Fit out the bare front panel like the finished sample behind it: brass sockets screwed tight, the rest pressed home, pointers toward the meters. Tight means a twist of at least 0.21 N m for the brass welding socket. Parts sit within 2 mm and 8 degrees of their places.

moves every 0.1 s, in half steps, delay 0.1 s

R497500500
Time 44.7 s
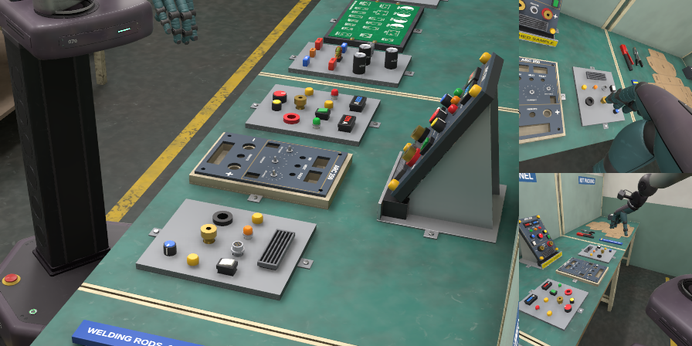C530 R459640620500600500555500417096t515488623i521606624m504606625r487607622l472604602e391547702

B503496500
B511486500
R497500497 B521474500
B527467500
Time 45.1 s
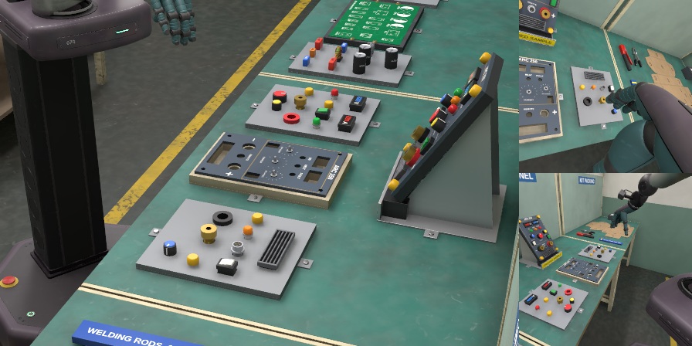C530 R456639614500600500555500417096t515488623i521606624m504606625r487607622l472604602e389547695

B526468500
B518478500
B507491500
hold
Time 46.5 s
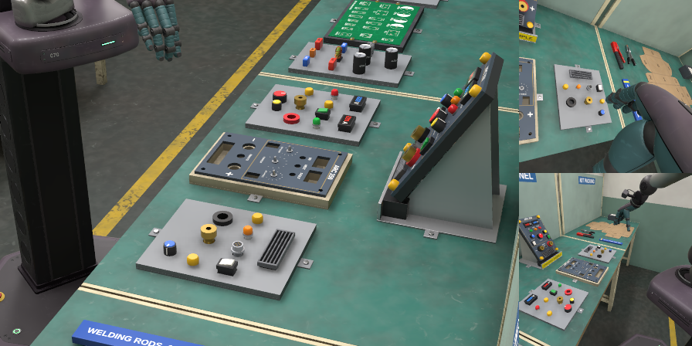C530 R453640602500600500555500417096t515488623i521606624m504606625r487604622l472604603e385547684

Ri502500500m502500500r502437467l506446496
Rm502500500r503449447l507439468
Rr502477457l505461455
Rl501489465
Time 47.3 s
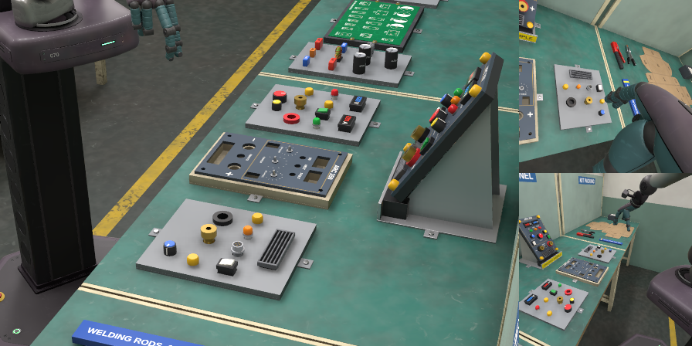C530 R453640602500600500555500417096t515488623i523606624m506606625r490539570l479538563e385547684

R497524500r500500498e500526500
R499540501r500500498l500500499e500542500
R499552501e501550499
R499564501r500501499l500501499e506554497
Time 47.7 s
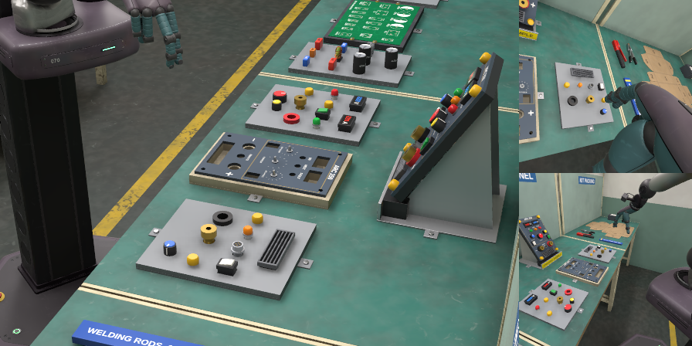C530 R453644602500600500555500417096t515488623i523606624m506606625r490539567l479538561e385550684

R497564500r500501499e506556497
R497564500e504556498
R497556500e500556500
R499554501e500556500
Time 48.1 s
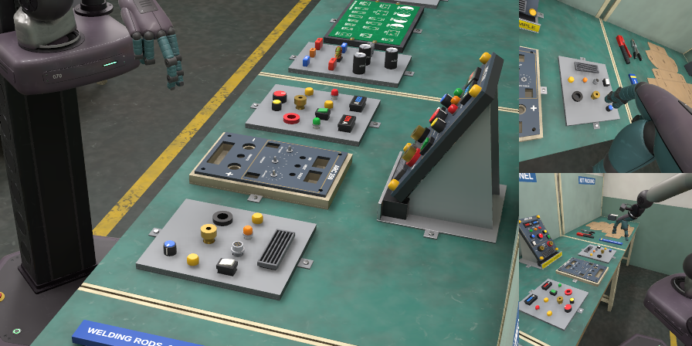C530 R453654602500600500555500417096t515488623i523606624m506606625r490540566l479539560e386559683

R499554501e500556500
R497552500e499556501
R497554500e500556500
R497554500e500556500
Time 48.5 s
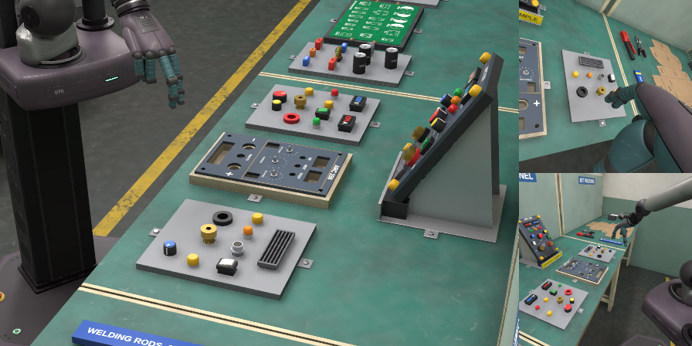C530 R453664602500600500555500417096t515488623i523606624m506606625r490540566l479539560e386570683

R499556501e500556500
R499556501e500556500
R499554501e500556500
R497552500e500556500
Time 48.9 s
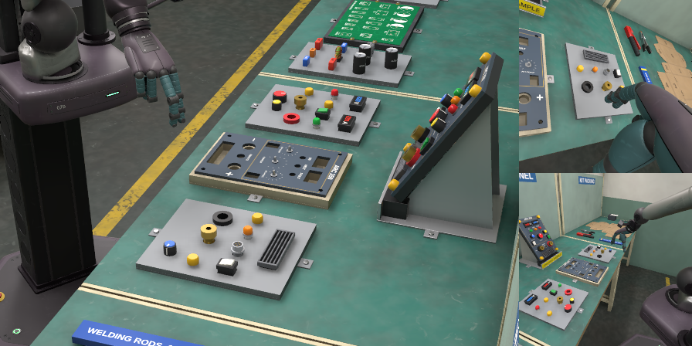C530 R453672602500600500555500417096t515488623i523606624m506606625r490540566l479539560e386577683

R497552500e500556500
R499552499e500556500
R499550499e499556501
R499542501e494556503
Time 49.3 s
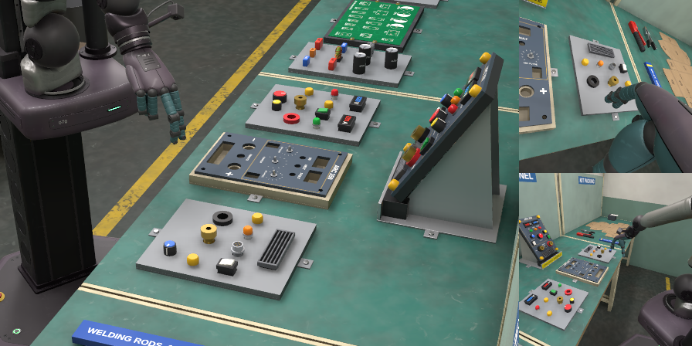C530 R453682602500600500555500417096t515488623i523606624m506606625r490540566l479539560e386588683

R499530501e493544504
hold
hold
hold
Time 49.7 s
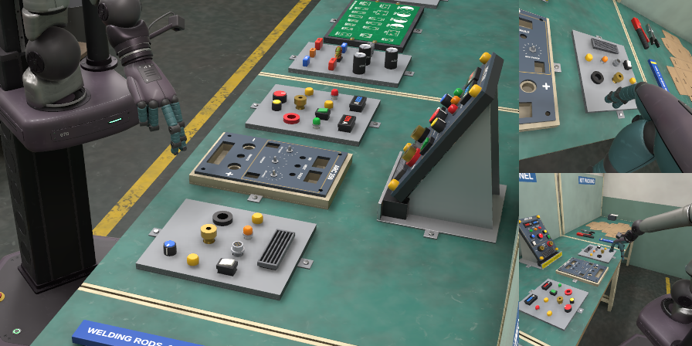C530 R453685602500600500555500417096t515488623i523606624m506606625r490540566l479539560e385593684

hold
R508510488500496500500t500508501i500489501m500492500
R519522474500490500500t500512501i500485501m500488500
R536536454500484500500t500513501i501487500m500488500
R551546438500478500500t500512500i501489500m500488500
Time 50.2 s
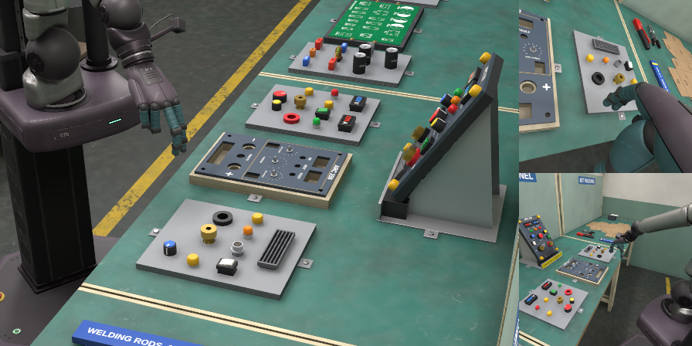C530 R455687599500600500558500418082t515497624i523593625m506597625r490540566l479539560e390593680

R565552421500474500500t500513500i500488500m500488500
R576554409499470499500t500513500i500488500m500488500
R584546398499468499500t500510500i500495500m500489500e584540381
R587536395500466497500t500504500i500497500m500495500e571548380
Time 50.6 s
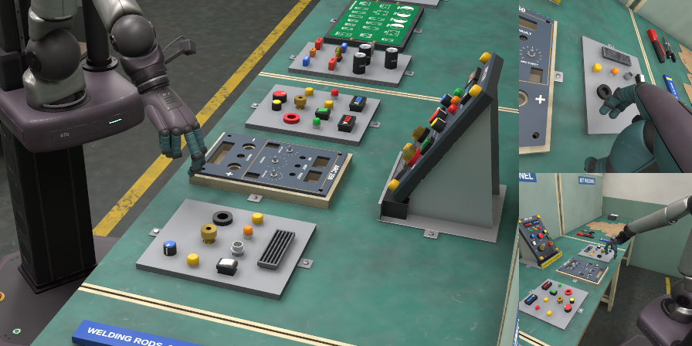C530 R465695587499600500569501428053t515512624i524579625m506582625r490540566l479539560e405597665

R581522403500470497500t500503500m500496500
R570512418500474497500i500497500
R550510439499480499500t501512498i499492499m500493498r500500497l500500498
R532512461499486499500t500504500i500498500m500498500r500500499l500500499
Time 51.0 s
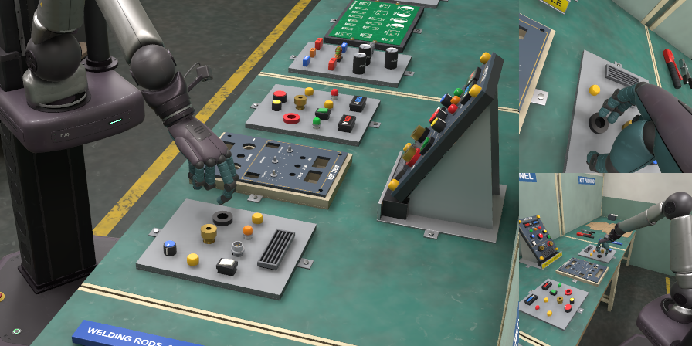C530 R478699572499600501580501440045t515517624i524576625m506577625r490540566l479539560e413605650

R517510480t500498500i500502500m500501500l500500501
R507506490499496499500r500500501l500500501
hold
hold
